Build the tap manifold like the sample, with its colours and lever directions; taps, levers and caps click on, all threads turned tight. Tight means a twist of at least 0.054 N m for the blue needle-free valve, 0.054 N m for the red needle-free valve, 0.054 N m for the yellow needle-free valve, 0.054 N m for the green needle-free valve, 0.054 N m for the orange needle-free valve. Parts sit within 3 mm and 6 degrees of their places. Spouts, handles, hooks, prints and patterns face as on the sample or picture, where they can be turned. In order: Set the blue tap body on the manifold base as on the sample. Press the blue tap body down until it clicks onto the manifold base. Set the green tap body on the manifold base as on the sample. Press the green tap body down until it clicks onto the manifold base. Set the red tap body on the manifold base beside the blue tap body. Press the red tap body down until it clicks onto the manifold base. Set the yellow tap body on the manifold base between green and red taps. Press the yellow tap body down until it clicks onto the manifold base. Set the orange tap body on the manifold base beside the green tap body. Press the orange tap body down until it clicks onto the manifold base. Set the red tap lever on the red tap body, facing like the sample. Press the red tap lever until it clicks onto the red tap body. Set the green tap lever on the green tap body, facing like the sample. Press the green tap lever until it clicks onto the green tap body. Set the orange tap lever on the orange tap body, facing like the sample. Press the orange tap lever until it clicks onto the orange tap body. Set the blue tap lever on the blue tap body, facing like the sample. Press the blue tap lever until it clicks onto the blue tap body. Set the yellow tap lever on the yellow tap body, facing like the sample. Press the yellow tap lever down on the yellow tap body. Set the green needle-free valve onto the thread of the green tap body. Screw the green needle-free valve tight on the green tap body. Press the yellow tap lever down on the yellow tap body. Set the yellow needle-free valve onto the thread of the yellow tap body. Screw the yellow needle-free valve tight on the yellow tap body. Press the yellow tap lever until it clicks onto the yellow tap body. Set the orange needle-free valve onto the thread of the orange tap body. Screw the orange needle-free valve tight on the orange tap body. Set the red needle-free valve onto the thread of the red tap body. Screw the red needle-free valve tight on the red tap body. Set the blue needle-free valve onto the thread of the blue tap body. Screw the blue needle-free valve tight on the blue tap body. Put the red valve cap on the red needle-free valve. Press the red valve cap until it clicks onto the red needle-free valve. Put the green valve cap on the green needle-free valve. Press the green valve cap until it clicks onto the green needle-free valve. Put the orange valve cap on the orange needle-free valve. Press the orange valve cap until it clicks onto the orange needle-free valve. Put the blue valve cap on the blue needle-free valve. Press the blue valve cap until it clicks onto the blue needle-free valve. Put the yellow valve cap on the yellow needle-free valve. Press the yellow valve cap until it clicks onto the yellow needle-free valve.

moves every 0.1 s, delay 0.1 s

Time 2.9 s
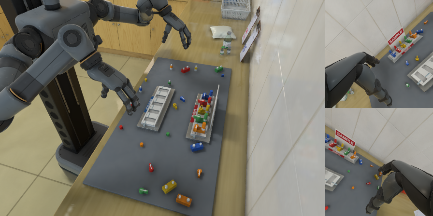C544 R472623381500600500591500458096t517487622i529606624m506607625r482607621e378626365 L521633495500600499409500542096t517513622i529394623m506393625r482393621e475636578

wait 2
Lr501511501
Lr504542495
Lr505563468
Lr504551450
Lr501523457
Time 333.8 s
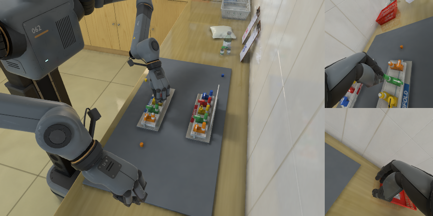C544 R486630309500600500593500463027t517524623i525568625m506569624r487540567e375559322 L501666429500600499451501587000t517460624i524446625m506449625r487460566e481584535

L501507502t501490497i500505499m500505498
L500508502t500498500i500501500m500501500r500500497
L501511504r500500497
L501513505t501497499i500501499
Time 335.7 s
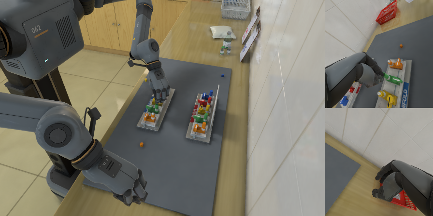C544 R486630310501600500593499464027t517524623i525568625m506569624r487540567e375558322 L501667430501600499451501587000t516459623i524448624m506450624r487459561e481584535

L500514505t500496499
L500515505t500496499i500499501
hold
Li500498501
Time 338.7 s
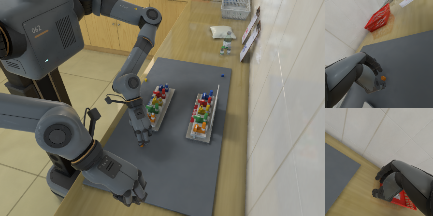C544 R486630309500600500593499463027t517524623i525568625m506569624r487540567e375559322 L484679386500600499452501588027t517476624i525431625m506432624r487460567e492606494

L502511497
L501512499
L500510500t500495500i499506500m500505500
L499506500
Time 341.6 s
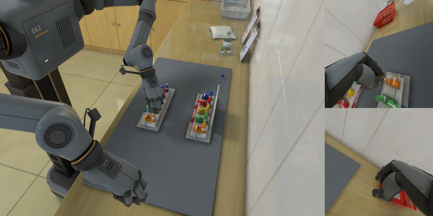C544 R486630309500600500593500463027t517524623i525568625m506569624r487540567e375559322 L496665414502600501452501588004t517465623i524446625m506443625r487458557e488589522

L499506500
L499507500499500500500
L500507501
L500506501
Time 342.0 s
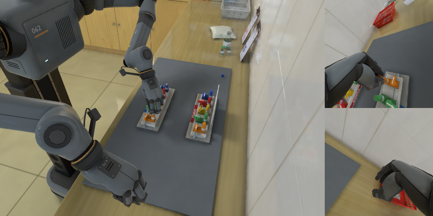C544 R486630309500600500593500463027t517524623i525568625m506569624r487540567e375559322 L496667414502600499452502588004t517465623i524446625m506443625r487458557e488590523

R500500501 L500506500
L500505500
hold
L500501501
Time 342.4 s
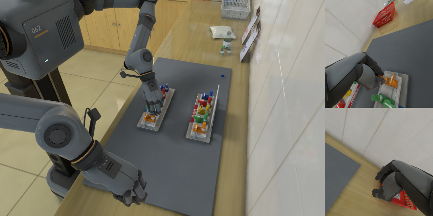C544 R486630309500600500593499463027t517524623i525568625m506569624r487540567e375559322 L496670415502600499452502588004t517465623i524446625m506443625r487458557e488592523

hold
hold
Lt500493498i500504499m500504498r500499499
Lt500498499i500501499m500501499r500500499
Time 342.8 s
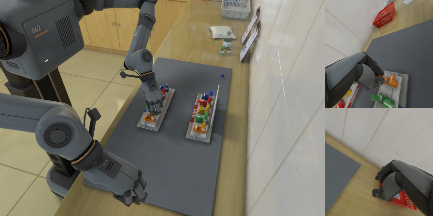C544 R486630309500600500593499463027t517524623i525568625m506569624r487540567e375559322 L496670415503600499452502588004t517465623i524446625m506443625r487458557e488592523

Lt500501500i500499500m500499500r500501500
Lt500501500i500499500m500499500r500501501
Lt500502500i500498500m500498500
Lt500503500i500498500m500497500
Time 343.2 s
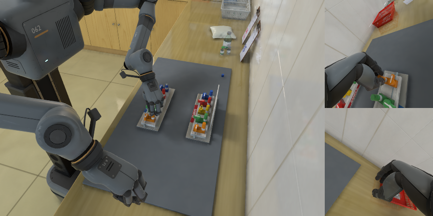C544 R486631309500600500593500463027t517524623i525568625m506569624r487540567e375559322 L496670415502600499452502588007t517467623i524444625m506442625r487458557e488592523

Lt500503500i500497500m500497500
Lt500501500i500497500
L500499499t500499500
R499499499 L500496499i500497500m500499500r500500502
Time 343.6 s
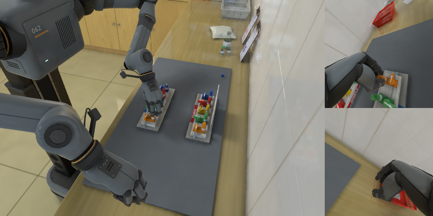C544 R486631310500600500593500463027t517524623i525568625m506569624r487540567e375559322 L496670415502600499452502588013t517469623i525441625m506438625r487458557e488592523

L500493500i500497500r500501505
R500500500 L501492502r500501505
L503491503500499501500r500501506
L504493505500499502500t500501500
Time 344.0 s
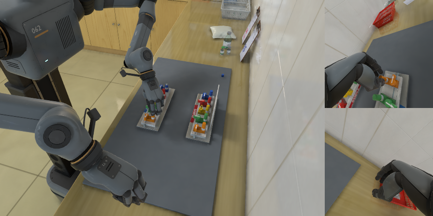C544 R486630309500600500593499463027t517524623i525568625m506569624r487540567e375559322 L496668415503600499452502588014t517468623i525438625m506438625r487459562e488591523

L504497505500499502500r500500503
L503499503r500500502
hold
hold
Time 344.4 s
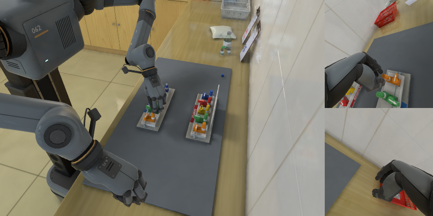C544 R486630309500600500593499463027t517524623i525568625m506569624r487540567e375559322 L497666417500600499451501587015t517469623i525438625m506438625r487460566e487589525

Lt500498500i500504500m500503500
Lt500496500i499506500m500505500
Li499506500m500505500
Lt500496501i499506500m500505500
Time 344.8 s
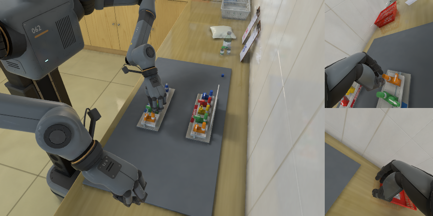C544 R486630309500600500593500463027t517524623i525568625m506569624r487540567e375559322 L497666417500600499451501587008t517467623i524442625m506441625r487460567e487589525

Lt500497500i499506499m500505500
Lt500496500m500505500
Lt500495500i500503500m500504500
L500502501t500495500
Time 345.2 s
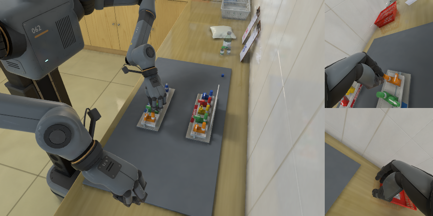C544 R486630309500600500593500463027t517524623i525568625m506569624r487540567e375559322 L497666417500600499451501587000t517463624i524448624m506447625r487460567e487589525

L500504501t500499500i500501500
L500506501t500494498i500504498m500503498r500500499
L500508502t501492497i500504498m500504498r500500497
L500511503
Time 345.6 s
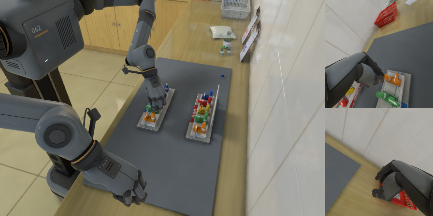C544 R486630309500600500593499463027t517524623i525568625m506569624r487540567e375559322 L498667417501600499451501587000t517460624i524449625m506450624r487460566e487589525

L501513505t500496499i500502499m500501500r500500497
R502500501 L501515506r500500497
L501516506
L501516507t501496499r500499498
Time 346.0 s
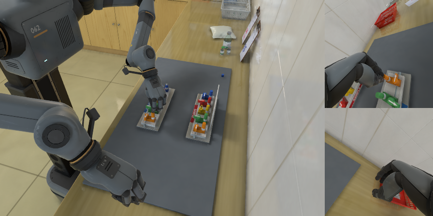C544 R486630309501600500593499463027t517524623i525568625m506569624r487540567e375559322 L498667416501600497452503587000t516460624i524449624m506450624r487460562e487590525

hold
hold
L501512506e501501498
L501508505t500497499i500501500e501499499
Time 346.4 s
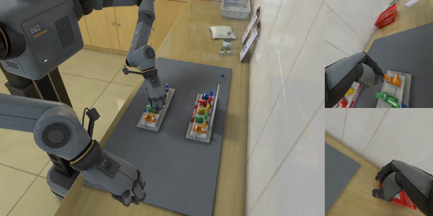C544 R486630309501600500593499463027t517524623i525568625m506569624r487540567e375559322 L498667416501600497451503587000t516460624i524449624m506450624r487459561e487590526

L504500507502497501500t500501499i500497500m500496500r500500502e500495500
L509492510502494500500t500510500i501489501m500488501r500501504
L520489518501490500500t500514500i501487500m500483500r500501505
L529490526500487500500t500513500i501486500m500486500r500501504
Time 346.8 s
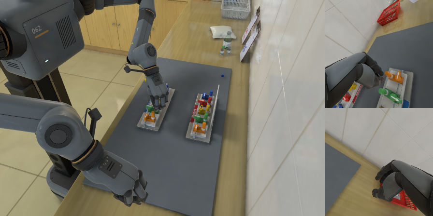C544 R487630310500600500593500464027t517524623i525568625m506569624r487540567e375559322 L501665420500600499446501584006t517465623i524442625m506443624r487459564e486588527

R498500499 L535495532500484500500i501492500m500492500
L538498534501482500500
R500500500 L540501536501481500500
L540501535500481500500e491493511
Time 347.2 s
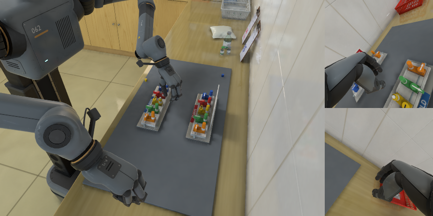C544 R486630309500600500593499464027t517524623i525568625m506569624r487540567e375559322 L516663434500600499427500568026t516475623i525432625m506432624r487460566e482584534

L539502536500482500500e493491509
L539502536500482499500
L539504535500481499500
L539505535500481500500
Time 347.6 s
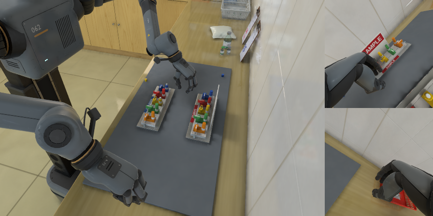C544 R486630309500600500593499464027t517524623i525568625m506569624r487540567e375558322 L533664449500600499411501546026t516475623i525432625m506432624r487460567e478581538

L539505535501482500500
L539506535501482500500
L539507535500482500500
L539508535500482500500e505504495
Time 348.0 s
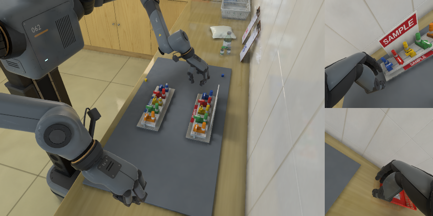C544 R486630309500600500593499463027t517524623i525568625m506569624r487540567e375558322 L550667464499600499402500519026t516475623i525432625m506432624r487460567e478582539

L538509536501482499500e506504492
R501500500 L538509535501482499500
L538510535500482499500
L539511535500482500500
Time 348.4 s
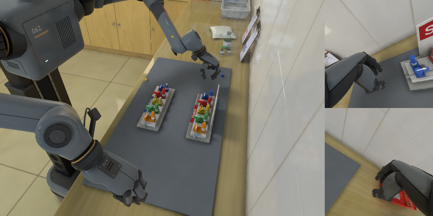C544 R486630309500600500593499463027t517524623i525568625m506569624r487540567e375559322 L567671480500600499400500492026t516475623i525432625m506432624r487460567e480584536

L538511534500482500500
L538512533501482499500
R499500500 L537513532501483499500
L534512529501485499500e513518469
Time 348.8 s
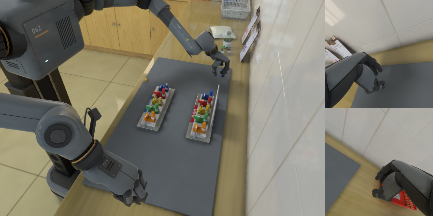C544 R486630309500600500593499463027t517524623i525568625m506569624r487540567e375559322 L583676495499600498406499466026t516475623i525432625m506432624r487460567e485591528

L525508521501489499500
L515504512501493499500
L506502505
hold
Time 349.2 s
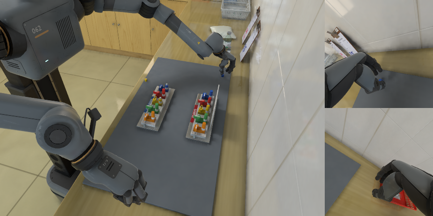C544 R486630309500600500593500463027t517524623i525568625m506569624r487540567e375559322 L593680503499600499412499452026t516475623i525432625m506432624r487460567e489597517

L500500500
L500501500
hold
hold
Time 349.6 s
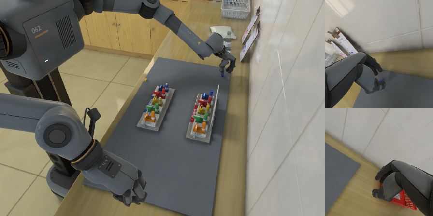C544 R486630309500600500593499463027t517524623i525568625m506569624r487540567e375559322 L593680503500600499412499452026t516475623i525432625m506432624r487460567e489598517

L498500501
L496499503
L495499505
L495500505
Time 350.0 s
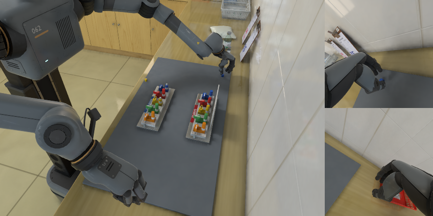C544 R486630309500600500593500463027t517524623i525568625m506569624r487540567e375559322 L592680504500600499412500452026t516475623i525432625m506432624r487460567e489598518

hold
hold
hold
L501503501
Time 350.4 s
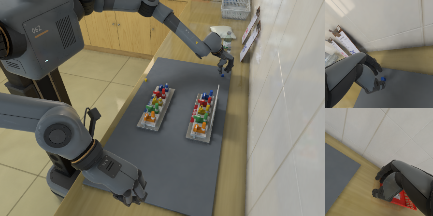C544 R486630309500600500593500463027t517524623i525568625m506569624r487540567e375559322 L591680505500600499412500452026t516475623i525432625m506432624r487460567e488597520

L502507503
L502512502499500500500
R500500500 L502514501t500498500i500503500m500503500
L501511501t500496500i499505500m500505500
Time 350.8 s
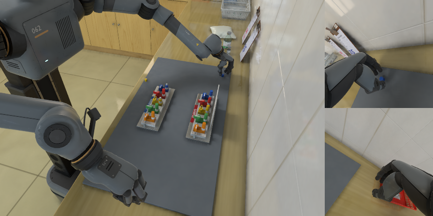C544 R486630310500600500593499463027t517524623i525568625m506569624r487540567e375559322 L592684506500600498412499452026t516475623i525432625m506432624r487460567e488599518

L500507500i499505500
L499503500t500497501i499506500m500505500
Lt500497501i499506500m500505500
Lt500496500i499506500m500505500
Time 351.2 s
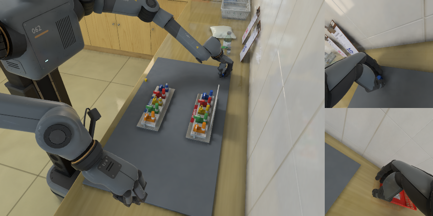C544 R486630309500600500593500463027t517524623i525568625m506569624r487540567e375559322 L592687506500600498412499452016t516471624i525438625m506438625r487460567e489602516

Lt500494500i499506500m500505500
Lt500494500i499506500m500505500
Lt500499500i499506500m500503500
L500496500t501496499i500502499m500502499
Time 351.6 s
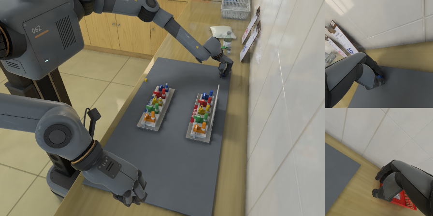C544 R486630309500600500593500463027t517524623i525568625m506569624r487540567e375559322 L592687506500600498412499452006t516467624i524445626m506442625r487460567e488602516

L498491499t501492497i500503498m500503498r500500498
L490484495t501488496i500503497m500504497r500500497
L479479491t501493497i500502498m500503498
L467478486m500504498r500500497e490473531
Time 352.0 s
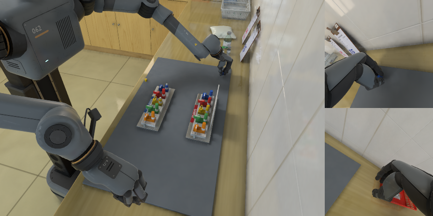C544 R486631309500600500593500463027t517524623i525568625m506569624r487540567e375559322 L589682504500600498412499452004t517465623i524446624m506442624r487460564e488598520

L458480482500500501500t500493498i500503499r500500497e487473530
L454483478t500492498i500504499m500505498r500500497e487476525
L453484476t500491498r500500497e488482521
L452486476r500500497e487486519
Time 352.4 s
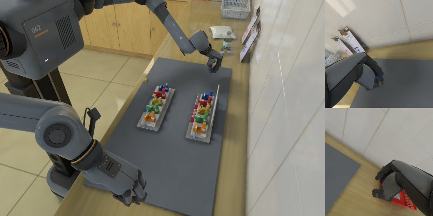C544 R486630309500600500593500463027t517524623i525568625m506569624r487540567e375559322 L571673496501600499412500452005t517465623i524446624m506442624r487460561e482588533

L452487477500500502500e488487515
L451489477r500499498e490488512
L451491476e493491507
L451493476
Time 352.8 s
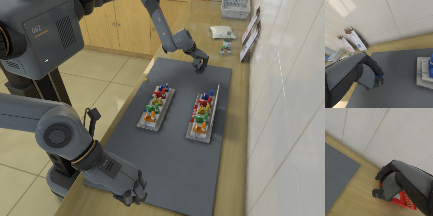C544 R486630309500600500593500463027t517524623i525568625m506569624r487540567e375559322 L551667486500600499412500452004t517465623i524446624m506442624r487459558e477582540

L452494476r500499499
L451497476
L451499476501500501500
L452501476
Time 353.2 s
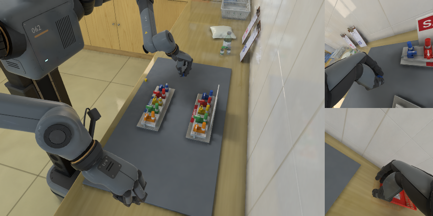C544 R486630309500600500593500463027t517524623i525568625m506569624r487540567e375559322 L530665476500600499412500452004t517465623i524446624m506442624r487458557e475580542

L456502478
L468502484
L480502491e505503495
L491501496
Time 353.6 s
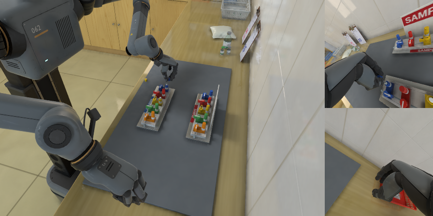C544 R486630309500600500593500463027t517524623i525568625m506569624r487540567e375559322 L514665467500600500412500452004t516465623i524446624m506442624r487458557e477584540

L498500499500500501500
L500500500
hold
hold
L500502499
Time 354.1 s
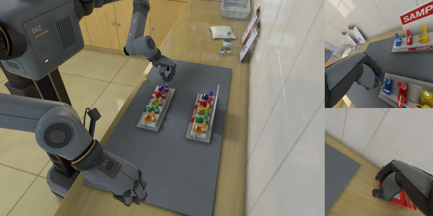C544 R486630309500600500593499463027t517524623i525568625m506569624r487540567e375559322 L512665467499600500412499452004t517465623i524446624m506442624r487458557e478584539

L500504498
L500506498
L499507498
L499507499i500503499m500506497r500499500
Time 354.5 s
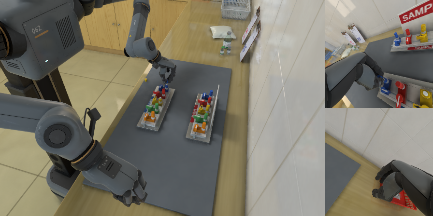C544 R486630309500600500593500463027t517524623i525568625m506569624r487540567e375559322 L512667466499600500412499452004t517465623i524446624m506442624r487458557e478585538

L500506500
L500505500
L500504500
hold
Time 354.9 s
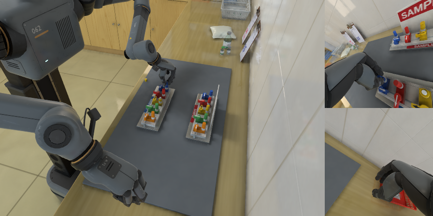C544 R486630309500600500593500463027t517524623i525568625m506569624r487540567e375559322 L512670466499600500412499452004t517465623i524446624m506443624r486457557e479587538

hold
hold
Lt500496499i500502500m500503499
Lt500501500i500501500m500501500
Li500499500m500499500
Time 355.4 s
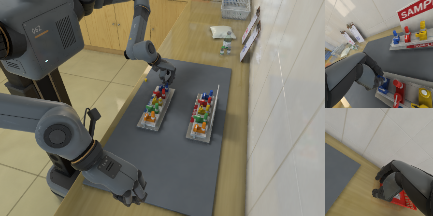C544 R486630309500600500593500463027t517524623i525568625m506569624r487540567e375559322 L512670466499600500412499452005t516465623i524446625m506442624r486457557e479587538

Lt500501500i500498500m500498500
Lt500501500i500497500m500497500
Lt500502500i500497500m500497500
Lt500503500i500497500
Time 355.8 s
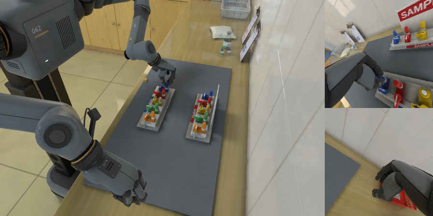C544 R486630309500600500593500463027t517524623i525568625m506569624r487540567e375559322 L512670466499600500412499452009t516467624i524444625m506440625r486457557e479587538

Lt500501500i500495500r500501504
Lm500499500r500501505
Lr500501505
L500499500r500501505
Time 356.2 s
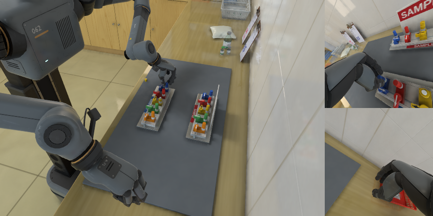C544 R486630309500600500593500463027t517524623i525568625m506569624r487540567e375559322 L512670466499600500412499452014t516469624i525439625m506438625r487458560e479587538

L500496500i500499500r500501505
L499492501
L497490503500499500500
L495492504500499499500
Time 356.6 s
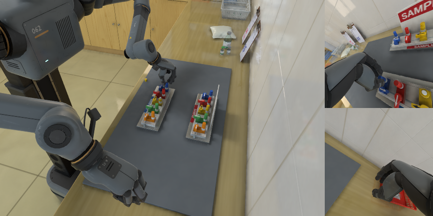C544 R486630309500600500593500463027t517524623i525568625m506569624r487540567e375559322 L512669466499600500412499452015t516469624i525437625m506438625r487459566e479586538

L494495504500499499500
L495498504500499499500
hold
hold
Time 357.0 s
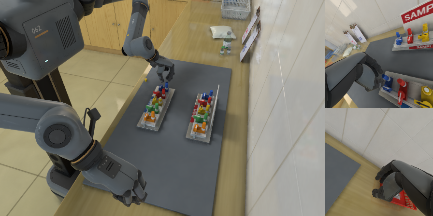C544 R486630309500600500593500463027t517524623i525568625m506569624r487540567e375559322 L510666468500600500413500451015t516469624i525437625m506438625r487459566e477585540

hold
Lt501495500i500505500m500505500
hold
Lt500495500i499505500m500505500
Lt500495500i499506500m500505500
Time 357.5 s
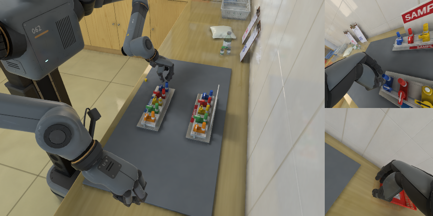C544 R486630309500600500593500463027t517524623i525568625m506569624r487540567e375559322 L510666468500600500413500451008t517466624i525441625m506441625r487459566e477585540

Lt500496500i499505500m500505500
Lt500495500i499505500m500505500
L499501500t500498500i500502500m500501500
L499503500t500495499i500504499m500502499
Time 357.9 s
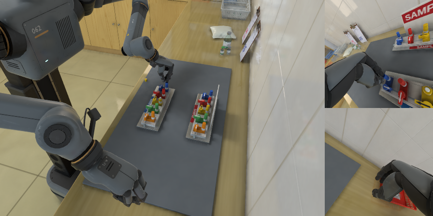C544 R486630309500600500593500463027t517524623i525568625m506569624r487540567e375559322 L510666468500600500413500451000t517461624i524446625m506447625r487459566e477585540

L499505500t501491497i499506498m500505498r500500497
L499506501t501489496i499507497m500506497
L498509501t501497499i500503499m500501500r500500497
L497512502r500500497
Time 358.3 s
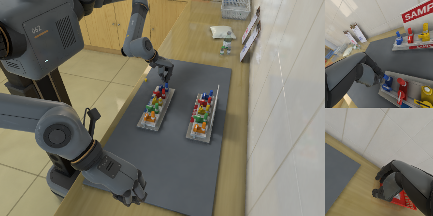C544 R486630309500600500593499463027t517524623i525568625m506569624r487540567e375559322 L510667468501600500413501451000t516458623i524448625m506450624r487459564e477586540

L496514502t501497499r500500497
L496516502r500499498
L496516502i500501500
hold
